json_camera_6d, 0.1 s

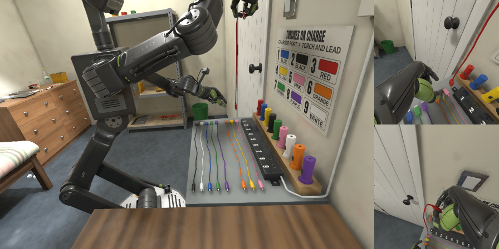R 226 -421 737, 15 54 83, 99 -6 -13, 1, tips 18 34 106, 19 56 108, 6 45 64, -10 43 57, -22 42 51. L 185 -106 930, 74 66 6, -34 45 -83, 15, tips 15 -25 125, 15 -68 125, 6 -43 74, -10 -40 66, -22 -39 59. Base. Camera 1241, -11 -89 -44
{"right": {"position": [0.226, -0.421, 0.737], "rotation": [0.021, -0.840, 0.542, 0.989, -0.062, -0.133], "gripper": 0.001, "thumb": [0.018, 0.034, 0.106], "index": [0.019, 0.056, 0.108], "middle": [0.006, 0.045, 0.064], "ring": [-0.010, 0.043, 0.057], "little": [-0.022, 0.042, 0.051]}, "left": {"position": [0.185, -0.106, 0.930], "rotation": [0.577, -0.595, -0.559, -0.335, 0.452, -0.827], "gripper": 0.015, "thumb": [0.015, -0.025, 0.125], "index": [0.015, -0.068, 0.125], "middle": [0.006, -0.043, 0.074], "ring": [-0.010, -0.040, 0.066], "little": [-0.022, -0.039, 0.059]}, "base": [0.000, 0.000, 0.000]}

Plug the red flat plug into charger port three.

{"right": {"position": [0.226, -0.421, 0.737], "rotation": [0.021, -0.839, 0.543, 0.989, -0.062, -0.133], "gripper": 0.000, "thumb": [0.018, 0.037, 0.104], "index": [0.020, 0.051, 0.105], "middle": [0.006, 0.045, 0.063], "ring": [-0.010, 0.043, 0.057], "little": [-0.022, 0.042, 0.051]}, "left": {"position": [0.192, -0.105, 0.929], "rotation": [0.579, -0.616, -0.533, -0.313, 0.436, -0.844], "gripper": 0.015, "thumb": [0.015, -0.025, 0.125], "index": [0.015, -0.068, 0.125], "middle": [0.006, -0.043, 0.074], "ring": [-0.010, -0.040, 0.066], "little": [-0.021, -0.040, 0.059]}, "base": [0.000, 0.000, 0.000]}
